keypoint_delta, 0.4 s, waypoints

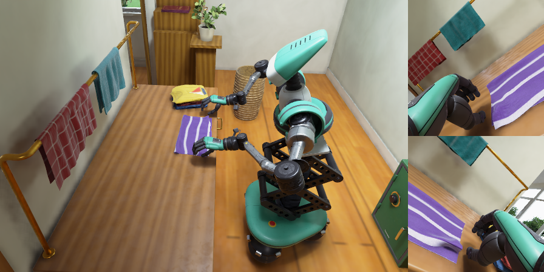R 32 899 1482, -60 80 6, -79 -61 7, 32, tips 15 23 124, 21 70 125, 4 70 125, -12 70 122, -28 73 109. L -2 901 1098, -59 80 6, 80 60 -8, 31, tips 15 -23 124, 21 -70 125, 4 -70 125, -12 -70 121, -28 -72 109. Base. Camera 1737, 1 59 81, 100 -2 0

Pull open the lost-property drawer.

R484457503538516497521525498t500500500i500500500m500500499r500500500l500500500 L487464497532513496517520498t500500500i500500500m500499500r499500500l500500500 B500500500
